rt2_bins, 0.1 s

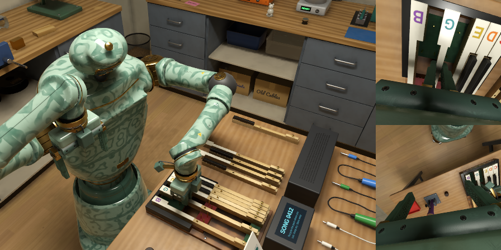R 345 -225 1106, 0 0 -100, 0 100 0, 110. L 505 -16 853, 1 0 -100, -18 98 0, 11. Base. Camera 903 -477 1707, -49 57 -66, 77 64 -1

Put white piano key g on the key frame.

0 128 128 128 128 128 128 0 128 128 128 128 128 128 254 128 128 128
